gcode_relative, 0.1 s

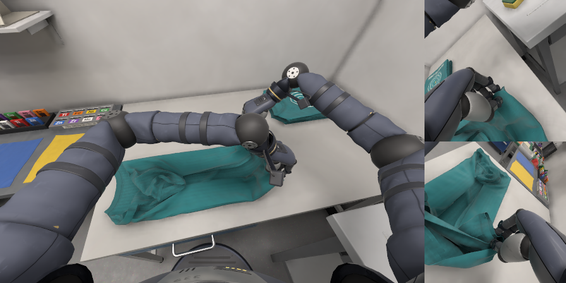R 547 -150 958, 0 0 -100, -19 98 0, 0, tips 15 51 120, 22 59 127, 3 57 126, -13 49 122, -27 51 109. L 357 -186 957, 0 0 -100, -19 98 0, 0, tips 21 -50 119, 25 -62 126, 5 -53 123, -12 -52 122, -27 -54 109. Base. Head 0 50. Camera 127 0 1384, 64 0 -77, 0 -100 0

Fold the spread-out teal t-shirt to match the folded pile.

T1 G91 G1 X-1.5 Y9.1 Z8.8
T2 G91 G1 X-1.5 Y9.3 Z9.5
